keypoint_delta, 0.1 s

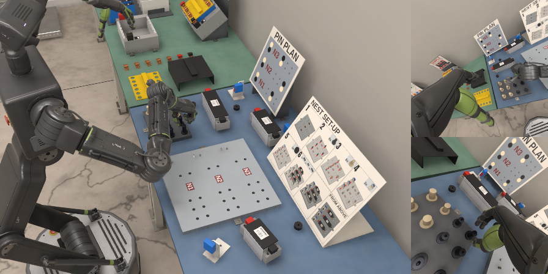R -89 1116 1269, 1 100 -1, 85 0 53, 28, tips 15 25 124, 24 68 125, 6 68 125, -10 40 67, -21 39 60. L -308 739 1318, 0 100 0, -85 0 -53, 96, tips 15 12 123, 21 -106 124, 4 -106 125, -13 -107 122, -28 -104 102. Base. Camera 1174, 0 69 73, 100 0 0

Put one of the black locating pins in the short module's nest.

R500520500504501503496501498t500500500i500500500m500500500r500500500l500500500 L500500500
